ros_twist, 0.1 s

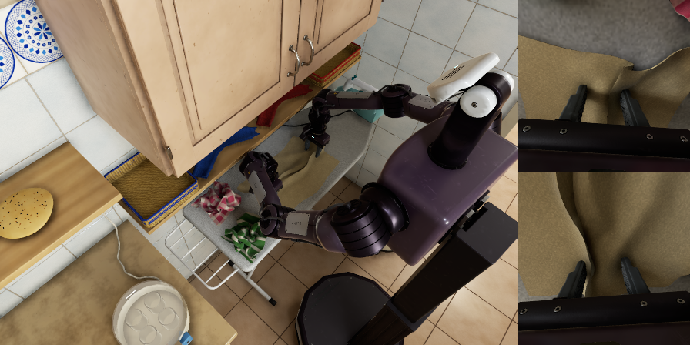R 575 -197 893, -1 8 -100, 99 15 0, 47. L 531 88 893, 1 -8 -100, 99 14 0, 46. Base. Camera -73 606 2140, 46 -36 -81, -63 -78 -2

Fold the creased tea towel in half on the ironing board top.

right_twist: {linear: {x: 0.000, y: 0.000, z: 0.004}, angular: {x: 0.00, y: 0.00, z: 0.00}}
right_gripper: {position: 0.046}
left_twist: {linear: {x: 0.001, y: -0.001, z: 0.005}, angular: {x: 0.00, y: 0.00, z: 0.00}}
left_gripper: {position: 0.045}
cmd_vel: {linear: {x: 0.000, y: 0.000}, angular: {z: 0.00}}
